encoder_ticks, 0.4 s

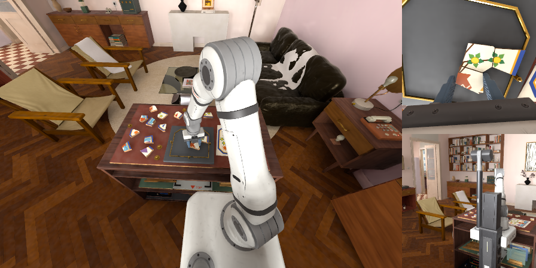R joints -30 30 122 0 27 14, 442 217 869, 0 1 -100, 26 -96 -1, 52. Torso joints 505. Base. Head 3 52. Camera -1 154 1530, 62 3 -78, 5 -100 0
1712,2390,3440,2053,2357,2206,52,505,0,0,2048,2082,2635

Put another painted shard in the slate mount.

1712,2393,3440,2053,2355,2206,67,505,0,0,2048,2082,2634
